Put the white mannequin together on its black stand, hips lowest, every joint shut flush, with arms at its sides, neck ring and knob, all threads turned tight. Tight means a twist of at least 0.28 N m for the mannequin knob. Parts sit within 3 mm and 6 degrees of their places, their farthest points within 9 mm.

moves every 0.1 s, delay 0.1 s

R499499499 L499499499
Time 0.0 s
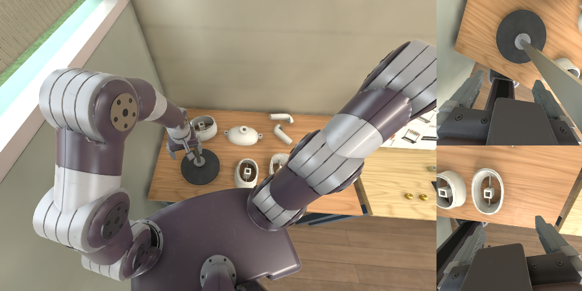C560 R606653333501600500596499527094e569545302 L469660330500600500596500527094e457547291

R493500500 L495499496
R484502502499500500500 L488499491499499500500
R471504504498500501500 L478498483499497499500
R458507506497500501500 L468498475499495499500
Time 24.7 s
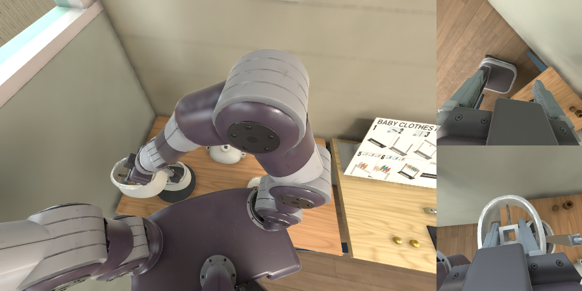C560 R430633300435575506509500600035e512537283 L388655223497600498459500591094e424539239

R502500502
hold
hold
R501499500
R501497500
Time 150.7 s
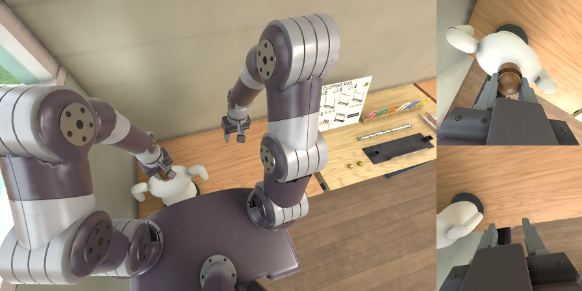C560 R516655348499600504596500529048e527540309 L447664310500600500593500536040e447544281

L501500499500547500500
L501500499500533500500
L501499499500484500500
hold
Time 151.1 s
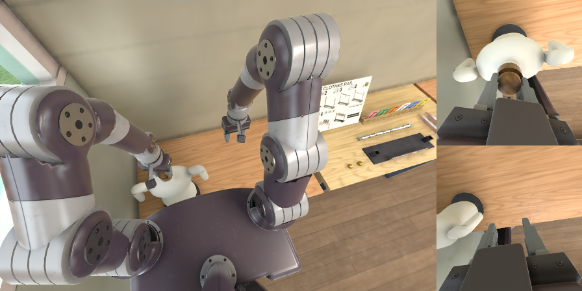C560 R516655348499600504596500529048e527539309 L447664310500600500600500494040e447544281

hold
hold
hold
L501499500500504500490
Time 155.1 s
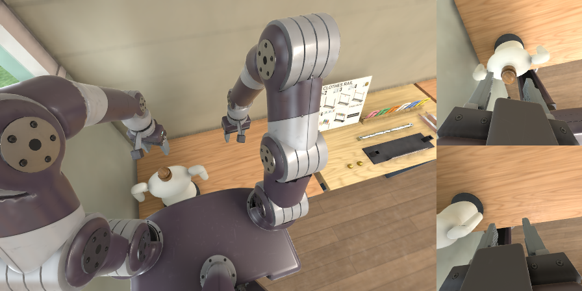C560 R516655348499600504596500529048e527539309 L447637324501600500599499486058e447536269

hold
hold
hold
hold
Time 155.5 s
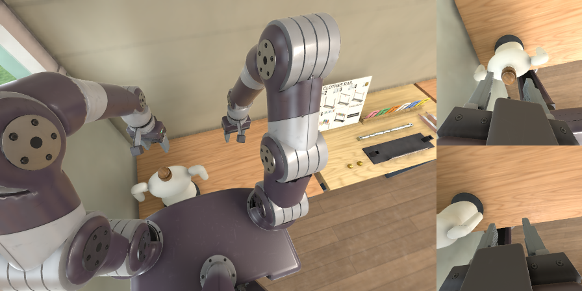C560 R516655348499600504596500529048e527539309 L447637324501600500599499486058e447536270

hold
hold
L500499498
hold
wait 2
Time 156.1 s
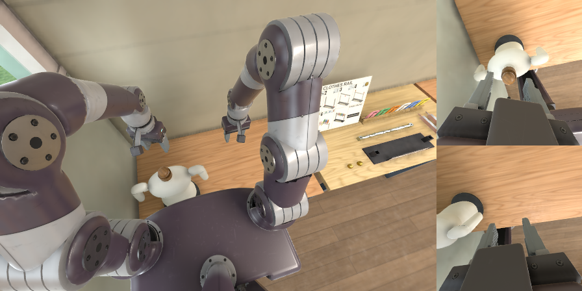C560 R516655348499600504596500529048e527540309 L447637324501600500599499486058e447536270

hold
hold
hold
hold
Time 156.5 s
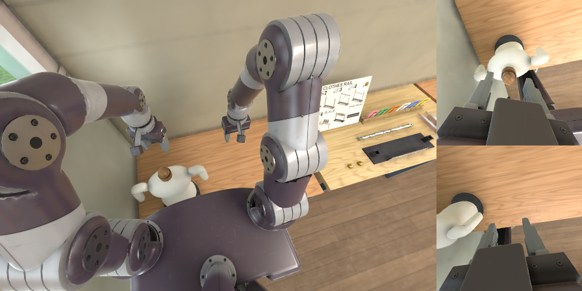C560 R516655348499600504596500529048e527539309 L447637324501600500599499486058e447536270

hold
hold
hold
hold
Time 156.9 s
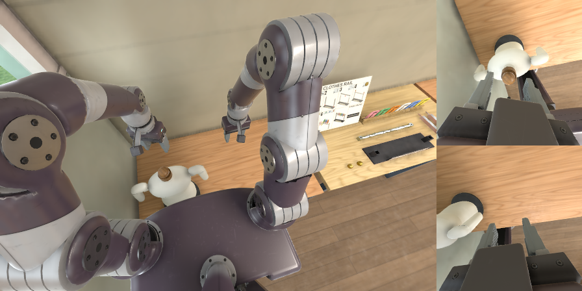C560 R516655348499600504596500529048e527539309 L447637324501600500599499486058e447536270

done
